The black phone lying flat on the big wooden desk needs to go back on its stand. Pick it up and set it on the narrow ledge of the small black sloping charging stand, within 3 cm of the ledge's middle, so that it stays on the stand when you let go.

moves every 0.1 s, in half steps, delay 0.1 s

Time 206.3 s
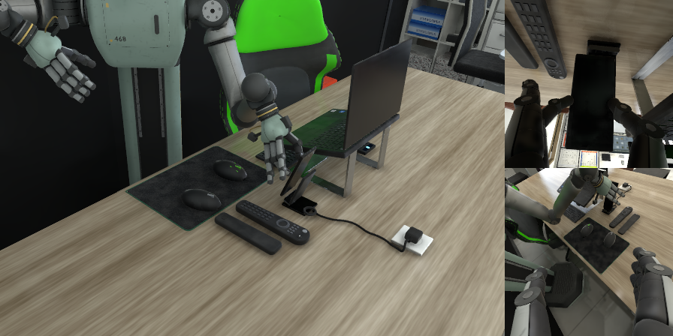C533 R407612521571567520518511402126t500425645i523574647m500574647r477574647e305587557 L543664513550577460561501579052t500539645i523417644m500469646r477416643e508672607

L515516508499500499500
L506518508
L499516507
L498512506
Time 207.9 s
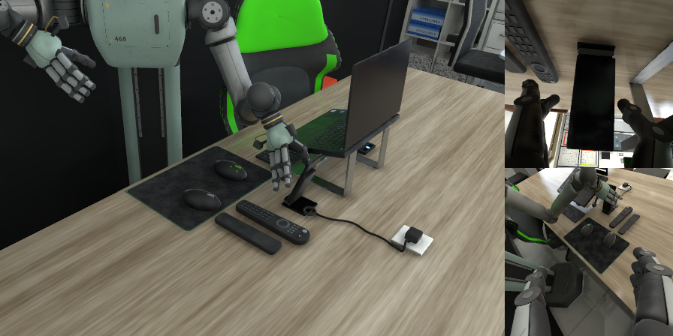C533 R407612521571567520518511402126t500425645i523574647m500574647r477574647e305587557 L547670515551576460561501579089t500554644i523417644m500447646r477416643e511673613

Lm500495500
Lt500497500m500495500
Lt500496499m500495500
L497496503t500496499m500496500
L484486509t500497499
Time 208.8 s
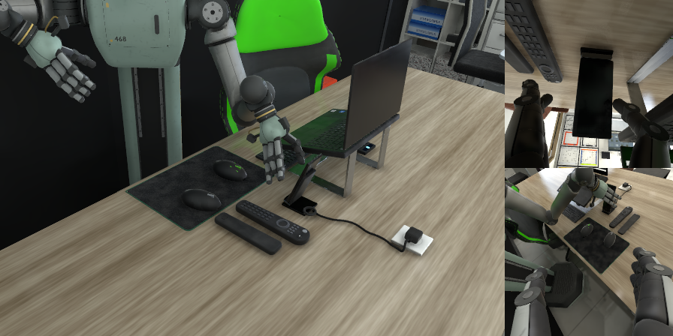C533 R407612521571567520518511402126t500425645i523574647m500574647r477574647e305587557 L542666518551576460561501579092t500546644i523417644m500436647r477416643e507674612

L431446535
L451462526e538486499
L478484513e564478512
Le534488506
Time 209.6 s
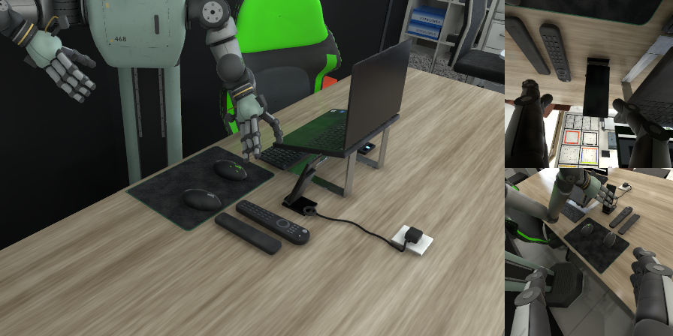C533 R407612521571567520518511402126t500425645i523574647m500574647r477574647e305587557 L526655525551576460561501579092t500546644i523417643m500436647r477416643e510673612

hold
hold
hold
hold
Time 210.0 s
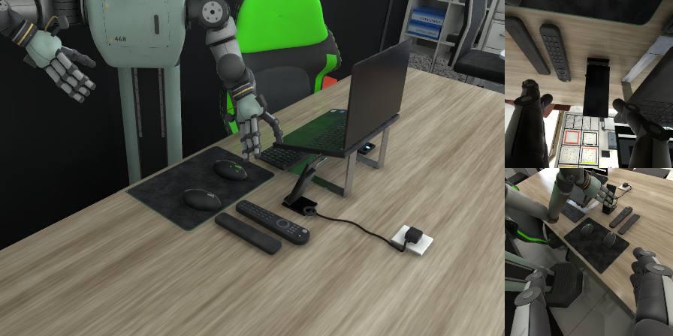C533 R407612521571567520518511402126t500425645i523574647m500574647r477574647e305587557 L526655525551576460561501579092t500546644i523417644m500436647r477416643e510673612

hold
hold
hold
hold
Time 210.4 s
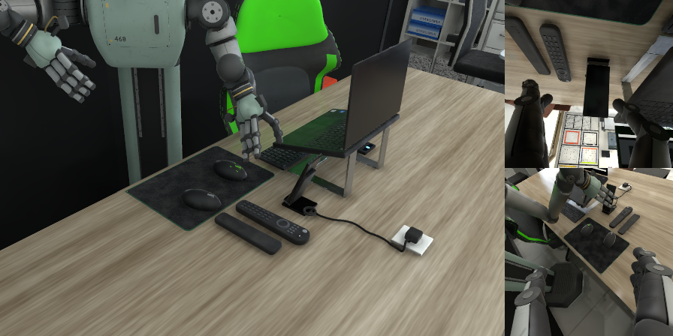C533 R407612521571567520518511402126t500425645i523574647m500574647r477574647e305587557 L525655525551576460561501579092t500546644i523417644m500436647r477416643e510673612

done
